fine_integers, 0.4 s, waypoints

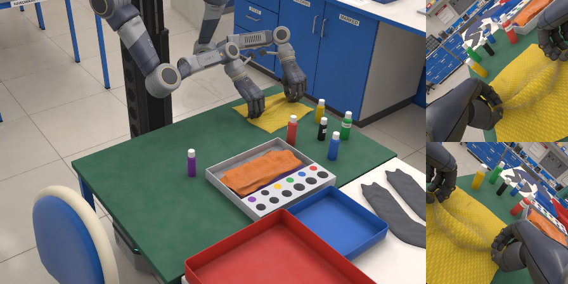R 333 194 25, 2 5 -100, 99 15 2, 1, tips 16 44 121, 21 58 124, 4 61 124, -13 59 122, -28 61 109. L 329 371 25, 1 -5 -100, -99 12 -2, 3, tips 16 -43 121, 21 -59 124, 4 -65 124, -12 -61 121, -28 -63 109. Base. Camera 1478 -819 958, -66 48 -57, 58 81 0
33277,19399,2516,-20269,-23691,-803,104,1610,4356,12088,2096,5791,12376,441,6129,12392,-1272,5892,12176,-2753,6053,10935,32947,37113,2519,20619,-23323,722,349,1635,-4341,12108,2105,-5889,12375,406,-6491,12416,-1225,-6143,12143,-2789,-6324,10937,0,0,0

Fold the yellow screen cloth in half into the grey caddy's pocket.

34070,19410,3061,-20286,-23667,-799,6562,1487,598,12390,2096,8685,12487,439,8627,12514,-1274,8600,12197,-2764,8886,10941,34087,37086,3004,20600,-23315,708,4947,1495,-1512,12426,2106,-7874,12565,403,-7878,12536,-1228,-7797,12124,-2714,-8171,10950,13,0,2
